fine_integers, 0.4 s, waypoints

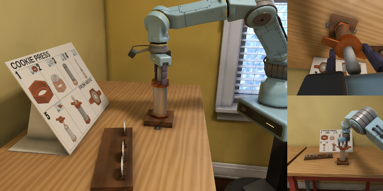R 659 76 1023, 0 0 -100, -3 100 -1, 61. Base. Camera 918 922 1256, -23 -92 -33, -97 24 0
65857,7612,102329,-460,31390,-78,6068,0,0,0

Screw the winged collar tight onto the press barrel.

64758,7743,102469,4973,30968,-32,7186,6,15,1
